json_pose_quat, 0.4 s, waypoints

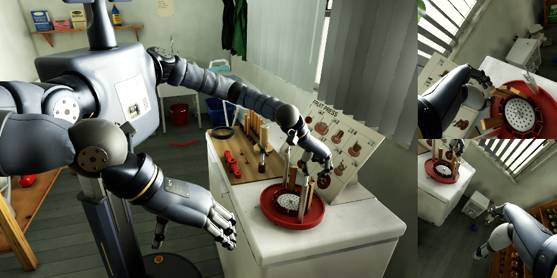R 431 -311 325, 0 0 -100, 87 50 0, 96, tips 15 -12 123, 21 106 124, 4 106 125, -13 107 122, -28 104 102. L 636 177 165, -1 4 -100, -100 -9 1, 24, tips 15 -27 125, 24 -66 125, 6 -66 125, -10 -41 62, -22 -40 55. Base. Camera 579 -576 667, -33 82 -46, 93 35 -5
{"right": {"position": [0.431, -0.311, 0.325], "rotation": [0.002, -0.502, -0.865, 0.001], "gripper": 0.096, "thumb": [0.015, -0.012, 0.123], "index": [0.021, 0.106, 0.124], "middle": [0.004, 0.106, 0.125], "ring": [-0.013, 0.107, 0.122], "little": [-0.028, 0.104, 0.102]}, "left": {"position": [0.636, 0.177, 0.165], "rotation": [0.011, -0.737, 0.676, 0.017], "gripper": 0.024, "thumb": [0.015, -0.027, 0.125], "index": [0.024, -0.066, 0.125], "middle": [0.006, -0.066, 0.125], "ring": [-0.010, -0.041, 0.062], "little": [-0.022, -0.040, 0.055]}, "base": [0.000, 0.000, 0.000]}

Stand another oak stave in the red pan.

{"right": {"position": [0.430, -0.311, 0.326]}, "left": {"position": [0.599, 0.264, 0.227], "rotation": [0.003, -0.731, 0.683, 0.001], "ring": [-0.010, -0.041, 0.065], "little": [-0.020, -0.039, 0.059]}}
